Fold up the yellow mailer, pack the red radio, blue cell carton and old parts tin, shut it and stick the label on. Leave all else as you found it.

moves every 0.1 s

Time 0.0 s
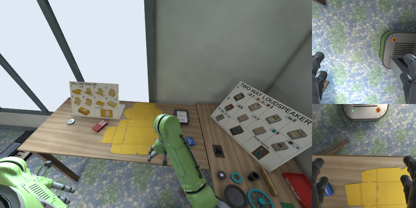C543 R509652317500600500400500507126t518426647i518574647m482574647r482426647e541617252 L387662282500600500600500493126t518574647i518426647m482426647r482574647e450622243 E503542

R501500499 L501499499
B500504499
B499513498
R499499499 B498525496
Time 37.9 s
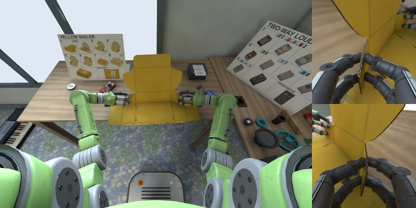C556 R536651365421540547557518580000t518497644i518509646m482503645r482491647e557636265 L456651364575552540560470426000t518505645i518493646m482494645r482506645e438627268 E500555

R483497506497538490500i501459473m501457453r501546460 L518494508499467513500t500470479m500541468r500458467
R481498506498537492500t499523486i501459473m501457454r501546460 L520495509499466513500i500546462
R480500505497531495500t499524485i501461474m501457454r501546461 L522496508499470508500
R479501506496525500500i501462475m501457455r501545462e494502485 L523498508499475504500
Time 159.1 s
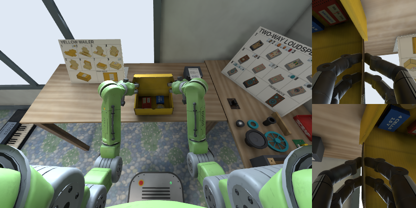C556 R525635375478565572406505467000t518494646i518506645m482506646r482494645e544641268 L465635374518565574404495528000t519504645i518492645m482491645r482503645e451640265 E500555

R489503494506525506500 L511502496506475495500
R490504493508522506500 L511504494508478495500
R491507491511517505500 L509506492512483495500
R494511488518511504500 L506511489518490497500
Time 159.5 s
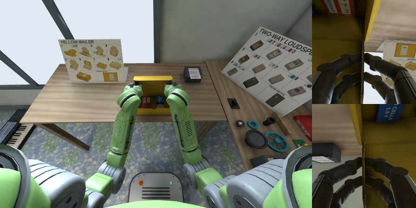C556 R522636372503555583400498505000t518494645i518506645m482506646r482494645e541644259 L469636371493555584401502490000t519504645i518492645m482491645r482503645e453643256 E500555

R497516486523505503500 L504515487523495499500
R500518486525501502500 L502517486526498500500
R500519487525500501500 L501518488525500501500
R500517490521500500500 L502516490521501501500
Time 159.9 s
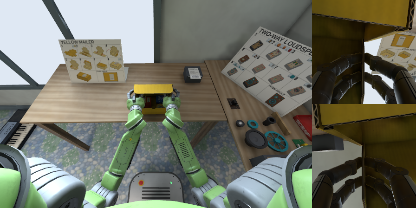C555 R522642368507523597401493509000t518494645i518506646m482507646r482495645e549648240 L469642367489523597401507487000t519504645i518492645m482491645r482503645e446647238 E500555

R499513493515499500500 L503512493515501501500
R498508496 L502506497508501500500
R499504498503499501500 L502502499
R499502499
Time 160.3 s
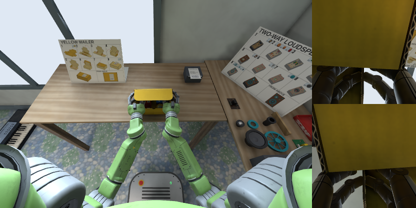C556 R521645366506509599401492507000t518494645i518506646m482506646r482494645e551648235 L470645365490509599401509489000t519504645i518492645m482492645r482504645e444647233 E500555

hold
Lt500478487i500529483m500530482r500471481
Lt500495498i500508497m500508497r500492497
Lt500501500i500499500m500499500r500501500
Lt500501500m500499500
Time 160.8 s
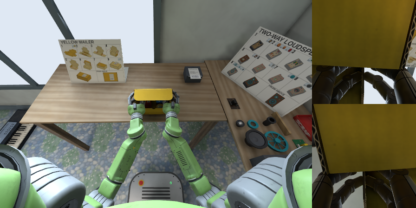C556 R521645366506509599401491507000t518494645i518506646m482506646r482494645e551648235 L470645365490509599401509489000t519506646i518490646m482490646r482506646e444647233 E500555

Lt500501499i500499499m500498499r500501499
Lt500501499i500498500m500498500r500501499
Lt500508499i500492500m500493500r500507499
Lt500516500i500486501m500487501r500515500
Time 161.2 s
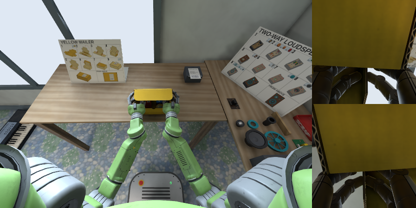C556 R521645366506509599401491507000t518494645i518506646m482506646r482494645e551648235 L470645365490509599401509489010t519512646i518486645m482487646r482511646e444647233 E500555

Lt500523499i500482501m500482501r500523500
Lt500526499i500480501m500480501r500522501
Lt500513500i500487500m500487500r500513500
R499501499 Lt500503501i500494500m500494500r500505500
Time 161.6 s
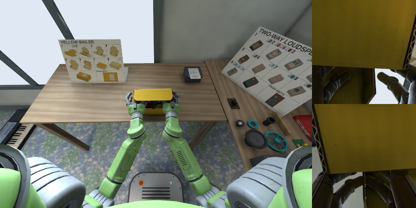C555 R521645366506509599401491506000t518494645i518506646m482506646r482494645e551648235 L470645365490509599401509489053t519537645i518468646m482468647r482532646e444647234 E500555

Lt500496501
hold
L500499498
L500499495
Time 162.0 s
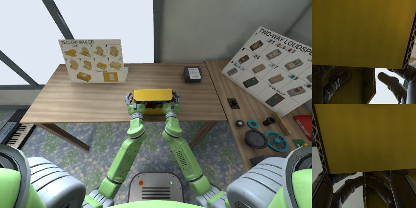C556 R521645366506509599401491506000t518494645i518506646m482506646r482494645e551648235 L470645365490509599401509489051t519533646i518466646m482467647r482533646e444647233 E500555

L501498489
L502498482
L501497476
L500497473499500501500
